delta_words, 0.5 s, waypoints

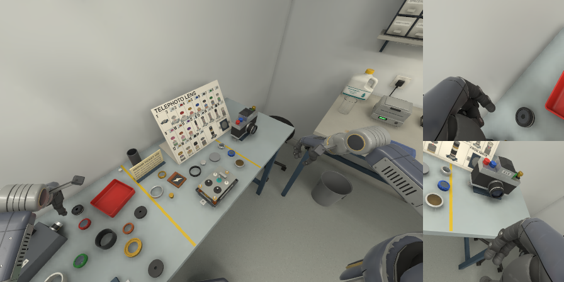R 345 510 411, 0 100 0, -28 0 96, 21, tips 14 29 124, 23 64 125, 7 65 125, -10 40 66, -21 39 60. L -525 584 265, -12 99 -10, 63 0 -78, 35, tips 15 -13 124, 15 -81 126, 7 -44 74, -10 -40 66, -21 -39 59. Base. Camera 701, 0 71 71, 100 0 0

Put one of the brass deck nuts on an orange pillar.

R up 1t500500500i500500501m500500500r500500500l500501499 L left 41 down 41 near 31 tipnear 4 ccw 24 tipleft 3 open 1t500500500i500500500m500500500r500501499l500500500
